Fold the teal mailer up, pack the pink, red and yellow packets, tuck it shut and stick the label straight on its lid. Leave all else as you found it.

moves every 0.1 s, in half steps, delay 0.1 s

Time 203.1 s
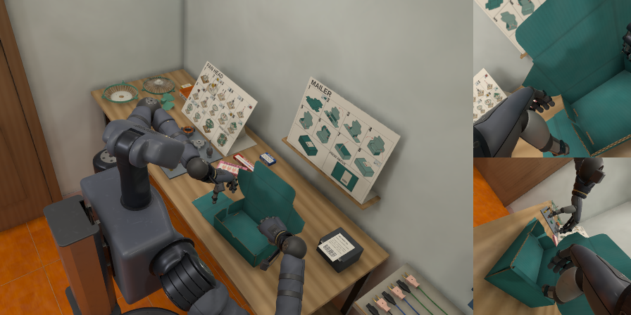C542 R552774463514591540441476577031t514524625i521570625m504569625r487570621l472573609e551759354 L512768507507600504421508439066t515501624i521419626m504419625r487419622l473415609e430706548

R481498518475518513500e522494548 L470508541500536500500t500488500i500502500l500504500
R483500517473518514500 L469512543500536500500t500499500m500501500
R483498517473518514500 L469512543500538500500t501483499i500510499m500506499
R483500517474518511500 L468514542500538500500t500496500i500501500m500501500
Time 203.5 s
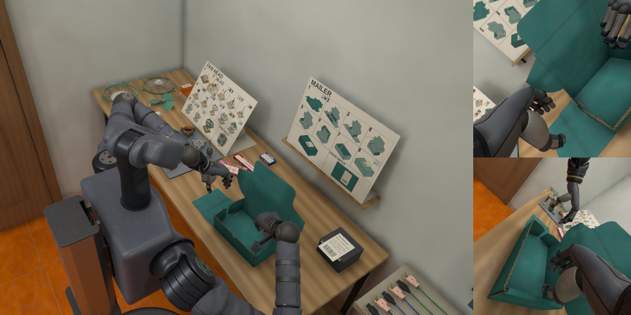C542 R547774466508598516456489589031t515524624i521570625m504569625r487570621l472573609e555758365 L505770517506600502406507467050t516489625i521424625m504422625r487422622l473420609e409706546

R483500517474520511500 L468512542500538500500t499496500
R483506517476520512500 L472510540500534500500i500495500
R476528522484524509500 L484506523499520498500
R473550521492526506500 L496502508m500499500
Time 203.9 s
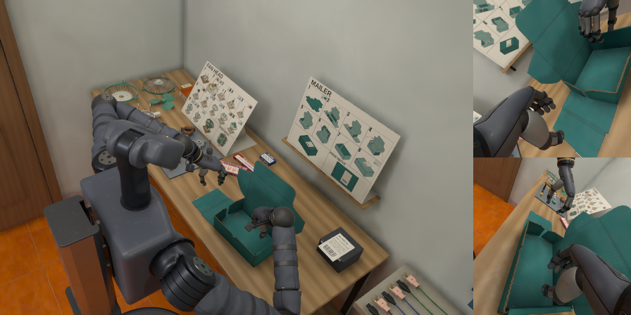C542 R543776470501600499472501596031t515524624i521570625m504569625r487570621l472573609e556758375 L499772525507600500401507489047t515484625i521423625m504423625r487422622l473420609e396707543

R482560513497516502500
R495562503
R500562500
R500560500502500499500
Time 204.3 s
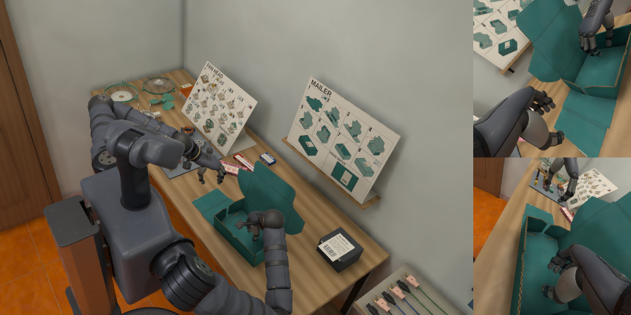C542 R541788472500600497479503598031t515524624i521570625m504569625r487570621l472573609e551763374 L499772525507600500401507489047t515484625i521422625m504422625r487422622l473420609e396707543

R499550498
R499540498
R500534500
R500538497i500502501
